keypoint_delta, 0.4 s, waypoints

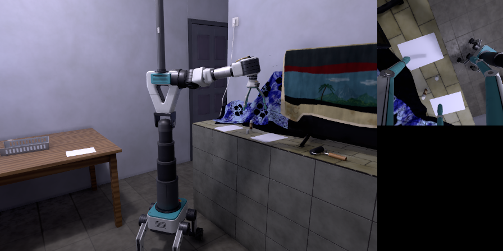R 454 284 1780, 0 100 0, -95 0 30, 175, tips 0 -96 200, 83 48 200, -83 48 200. Base. Camera 1403, 0 22 97, 100 2 0

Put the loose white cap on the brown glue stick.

R500500499500500501500500502 B475529606
